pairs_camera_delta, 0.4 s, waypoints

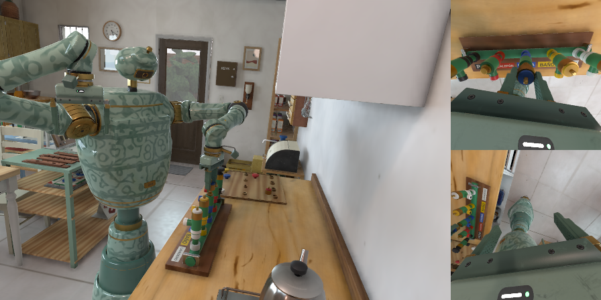R -396 -57 770, -8 96 26, -90 4 -43, 110. L -57 133 1069, -8 96 26, -43 20 -88, 35. Base. Camera 619, 8 -96 -26

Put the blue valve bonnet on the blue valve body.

R: position x=+0 y=+0 z=+0 | L: position x=-2 y=+19 z=+5 rotation rx=+0.2 ry=-0.7 rz=+0.4 grip=-35 | base forward=+0 left=+0 turn_left=+0.0
